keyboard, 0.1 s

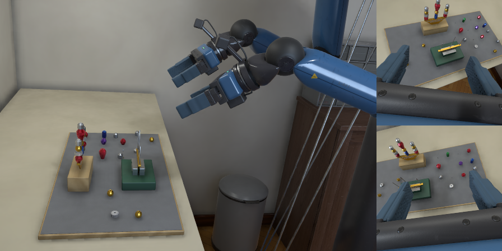R -12 251 1029, -79 59 -14, -17 0 99, 94. L 30 251 789, -77 59 24, 30 0 95, 94. Camera 514, 3 36 93, 100 -9 0

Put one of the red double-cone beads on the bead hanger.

R> f9 L> f9
